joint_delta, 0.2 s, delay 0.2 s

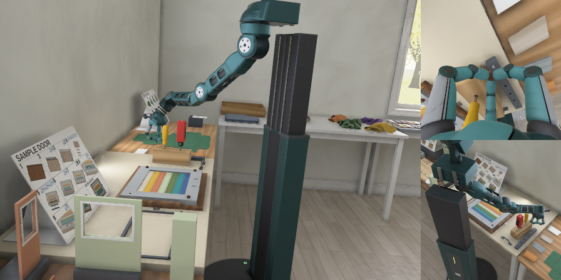R joints 63 43 39 40 -72 96, 388 -458 890, 2 -5 -100, -98 -18 -1, 9, tips 0 -13 135, 11 7 135, -11 6 135. Torso joints 778. Base. Camera 731 1417 1379, -32 -92 -24, -95 31 7

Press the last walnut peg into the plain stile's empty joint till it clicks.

R389497541486468524491t500503498i495497497m505497497 B500500500
